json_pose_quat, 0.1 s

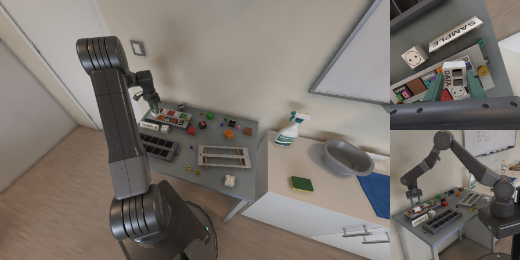R 573 -344 109, 0 0 -100, 99 13 0, 41. Base. Head -43 50. Camera -111 -55 737, 47 -44 -77, -69 -73 0
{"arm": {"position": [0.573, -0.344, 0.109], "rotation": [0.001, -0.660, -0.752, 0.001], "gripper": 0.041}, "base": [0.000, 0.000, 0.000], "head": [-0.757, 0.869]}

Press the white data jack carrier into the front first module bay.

{"arm": {"position": [0.559, -0.313, 0.109], "rotation": [0.002, -0.718, -0.696, 0.001], "gripper": 0.029}}
